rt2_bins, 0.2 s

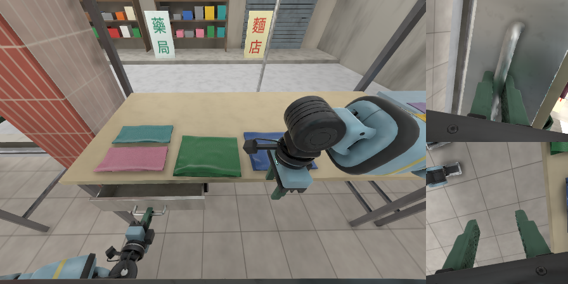R 384 -161 961, 0 0 -100, 100 -1 0, 46. L 405 254 705, 95 1 -31, 31 1 95, 12. Base. Head 0 45. Camera 195 0 1316, 71 0 -71, 0 -100 0

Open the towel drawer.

0 128 128 128 128 128 128 149 112 129 128 128 128 128 254 128 128 128 128 128
